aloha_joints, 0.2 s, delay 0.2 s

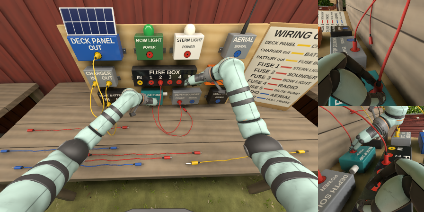R joints 58 28 -5 82 89 -95 -50, 655 -161 223, 66 2 -75, -3 100 1, 12, tips 13 22 104, 13 57 105, 5 37 63. L joints 57 21 -31 70 70 -59 -54, 666 36 80, 66 1 -75, -2 100 0, 6, tips 13 -24 105, 14 -48 106, 5 -37 62. Torso joints 233. Base. Head 0 36. Camera 154 -1 561, 72 0 -70, 0 -100 0
[1.000, 0.371, -0.548, 1.228, 1.214, -1.023, -0.934, 0.08, 0.013, -0.024, 0.105, 0.014, -0.048, 0.106, 0.005, -0.037, 0.062, 1.014, 0.496, -0.086, 1.438, 1.556, -1.663, -0.875, 0.15, 0.013, 0.022, 0.104, 0.013, 0.057, 0.105, 0.005, 0.037, 0.063, 0.233, 0.000, 0.000, 0.000, -0.002, 0.631]

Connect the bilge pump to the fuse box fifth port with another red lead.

[1.023, 0.368, -0.566, 1.209, 1.195, -1.052, -0.919, 0.00, 0.017, -0.055, 0.091, 0.020, -0.021, 0.089, 0.005, -0.037, 0.059, 1.015, 0.496, -0.086, 1.437, 1.556, -1.663, -0.875, 0.14, 0.013, 0.022, 0.104, 0.013, 0.056, 0.105, 0.005, 0.037, 0.062, 0.233, 0.000, 0.000, 0.000, -0.005, 0.628]
